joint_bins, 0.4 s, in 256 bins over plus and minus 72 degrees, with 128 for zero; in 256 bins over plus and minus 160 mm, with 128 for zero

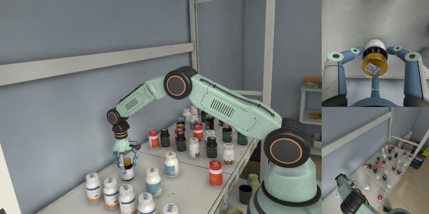R joints 24 49 66 3 59 -59, 568 -258 60, -1 0 -100, 83 55 -1, 62, tips 0 -40 146, 33 19 146, -33 19 146. Torso joints 291. Base. Camera 272 675 601, 11 -96 -27, -99 -9 -8

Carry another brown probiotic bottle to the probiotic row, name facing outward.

128 129 128 128 127 128 71 128 134 127 121 124 126 135 124 126 128 128 128 128
